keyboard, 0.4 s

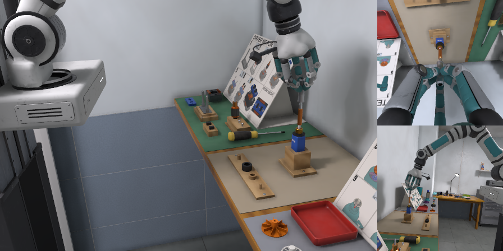R 280 300 945, 28 96 5, 69 -23 68, 12, tips 0 -14 146, 14 -5 146, 8 11 146, -9 12 146, -13 -5 145. Base. Camera 550, -2 39 92, 100 6 0

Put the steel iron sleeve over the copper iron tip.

> f53 w1 x12
